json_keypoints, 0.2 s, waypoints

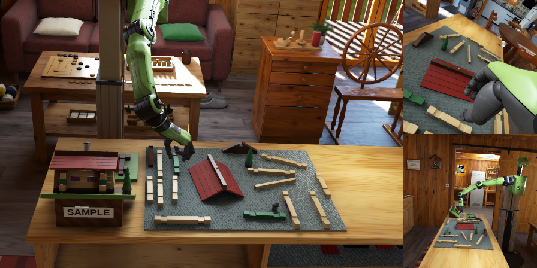R 154 -707 154, 0 11 -99, 100 -4 -1, 26, tips 15 26 124, 24 68 125, 6 68 125, -10 40 66. Base. Camera 38 -2123 1036, 12 87 -49, 99 -9 8
{"arm": {"points": [154.5, -720.1, 273.5, 131.1, -705.8, 154.4, 177.5, -707.5, 154.1], "thumb": [14.6, 26.2, 124.3], "index": [23.9, 67.8, 125.3], "middle": [6.1, 67.5, 125.3], "ring": [-10.0, 40.5, 65.7]}, "base": [0.0, 0.0, 0.000]}

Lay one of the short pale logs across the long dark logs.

{"arm": {"points": [154.5, -722.6, 250.2, 130.9, -707.5, 131.2, 177.5, -708.9, 130.9], "thumb": [14.8, 26.0, 124.3], "index": [23.8, 68.1, 124.9], "middle": [6.1, 67.7, 125.1], "ring": [-10.0, 40.5, 65.8]}, "base": [0.3, 0.0, 0.000]}
